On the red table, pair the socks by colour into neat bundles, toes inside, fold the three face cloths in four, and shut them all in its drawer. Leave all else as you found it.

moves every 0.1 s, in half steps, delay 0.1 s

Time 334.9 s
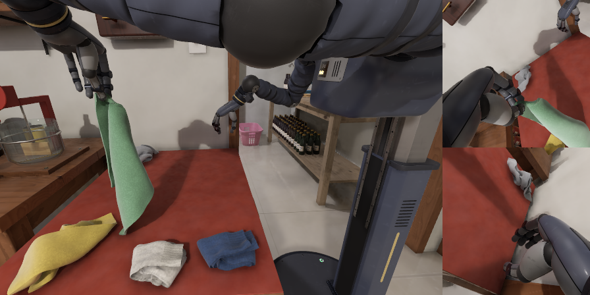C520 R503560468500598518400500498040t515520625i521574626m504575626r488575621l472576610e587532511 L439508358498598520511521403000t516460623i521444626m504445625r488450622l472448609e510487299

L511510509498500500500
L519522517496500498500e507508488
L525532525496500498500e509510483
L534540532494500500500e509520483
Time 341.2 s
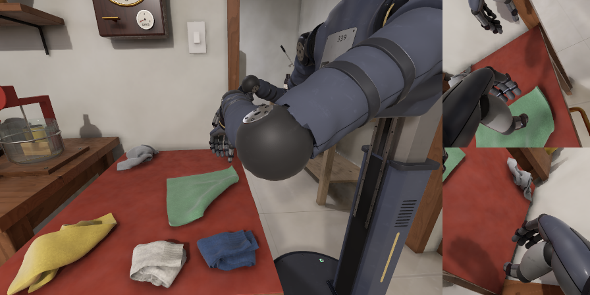C520 R503560468500598518400500498040t515520625i521574626m504575626r488575621l472576610e587532512 L504567412500600500535500406036t514478624i521428625m504428625r488428622l472426609e517521309

L495482414498478498500e526484424
L495484410498478500500e532480420
L497488410500476500500e540482422
L499492410500476500500
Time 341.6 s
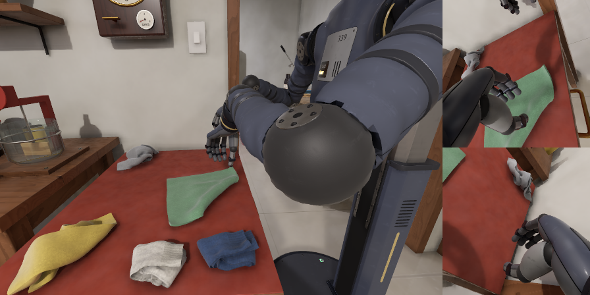C520 R503560468500598518400500498040t515520625i521574626m504575626r488575621l472576610e587532511 L503564393500600500550500414036t514479624i521428625m504428625r488428622l472426609e524518292

L499492414500478500500
L500494420498480500500
L502496426498482498500
L502496428500482498500
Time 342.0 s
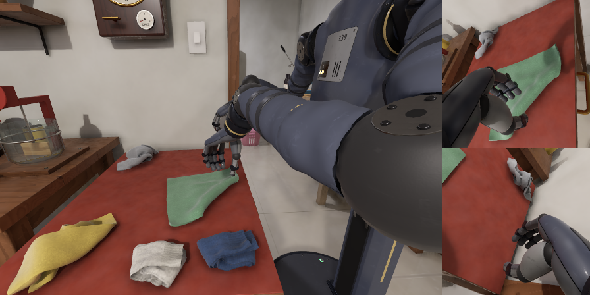C520 R503560468500598518400500498040t515520625i521574626m504575626r488575621l472576610e587532511 L502562376500600499563500422036t514479624i521428625m504428625r488428622l472426609e534514278

L502498428500482500500
L502498426500482500500
L502498426500482500500
L504498426498482500500
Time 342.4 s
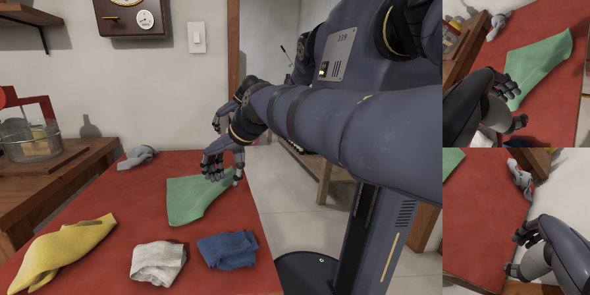C520 R503560468500598518400500498040t515520625i521574626m504575626r488575621l472576610e587532511 L503562360500600500573500432036t514479624i521428625m504428625r488428622l472426609e546509267

L504498428498482500500
L502498428500484500500
L502500434500486500500
L501500442500488500500
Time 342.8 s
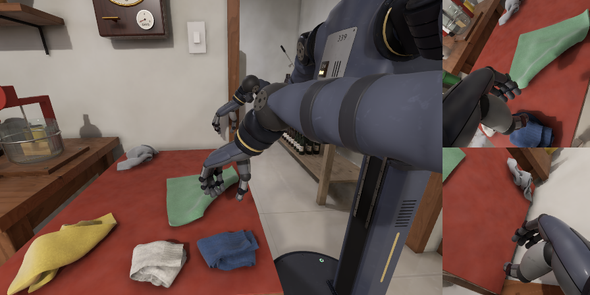C520 R503560468500598518400500498040t515520625i521574626m504575626r488575621l472576610e587532511 L503561345500600500581500441036t514479624i521428625m504428625r488428622l472426609e558502259

L502500460500492500500
L501500476500496498500
L499500490500498498500
hold
